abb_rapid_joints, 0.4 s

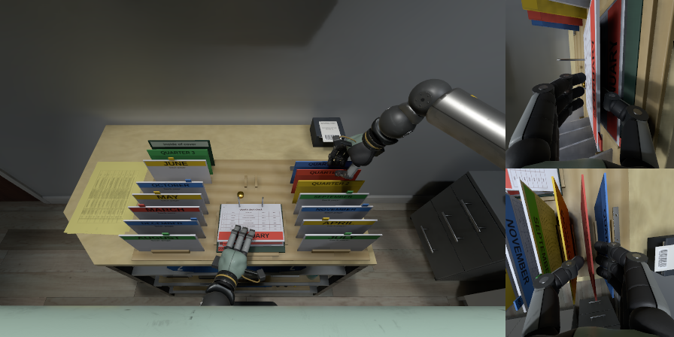R joints 61 54 -68 90 -73 -6 121, 560 -271 177, 11 29 -95, 99 -3 11, 17, tips 0 -18 145, 23 16 146, 0 16 146, -23 17 146. L joints -7 27 -75 100 56 -11 16, 381 25 59, 89 -28 -35, -34 10 -94, 17, tips 0 19 144, 23 -15 146, 0 -16 146, -23 -16 146. Torso joints 897. Base. Head 0 55. Camera 126 -1 793, 57 0 -82, 0 -100 0
T_ROB_R: MoveAbsJ [60.7,53.5,-67.7,90.3,-73.3,-6.0,121.2], vmax, fine, tool0;
T_ROB_R: g_MoveTo 16.7;
T_ROB_R: Set_thumb [0.0,-18.0,145.1];
T_ROB_R: Set_index [23.0,15.8,146.5];
T_ROB_R: Set_middle [0.0,16.4,146.3];
T_ROB_R: Set_ring [-23.0,16.6,146.3];
T_ROB_L: MoveAbsJ [-6.7,27.2,-75.4,100.1,55.5,-11.0,15.8], vmax, fine, tool0;
T_ROB_L: g_MoveTo 17.3;
T_ROB_L: Set_thumb [0.0,19.2,144.0];
T_ROB_L: Set_index [23.0,-14.8,146.1];
T_ROB_L: Set_middle [0.0,-15.8,146.2];
T_ROB_L: Set_ring [-23.0,-16.1,145.8];
Set_torso [897.4];
Set_base [0.0,0.0,0.0];
Set_head [0.0,55.0];

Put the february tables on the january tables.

T_ROB_R: MoveAbsJ [60.6,53.6,-67.7,90.6,-73.2,-6.1,121.3], vmax, fine, tool0;
T_ROB_R: g_MoveTo 17.3;
T_ROB_R: Set_thumb [0.0,-18.2,145.2];
T_ROB_R: Set_index [23.0,15.9,146.4];
T_ROB_R: Set_middle [0.0,17.0,146.1];
T_ROB_R: Set_ring [-23.0,17.0,147.1];
T_ROB_L: MoveAbsJ [-6.6,27.9,-73.8,105.3,52.5,-23.6,13.1], vmax, fine, tool0;
T_ROB_L: g_MoveTo 21.3;
T_ROB_L: Set_thumb [0.0,23.0,145.0];
T_ROB_L: Set_index [23.0,-15.9,146.1];
T_ROB_L: Set_middle [0.0,-16.0,146.1];
T_ROB_L: Set_ring [-23.0,-16.5,146.6];
Set_base [-0.1,-0.1,0.0];
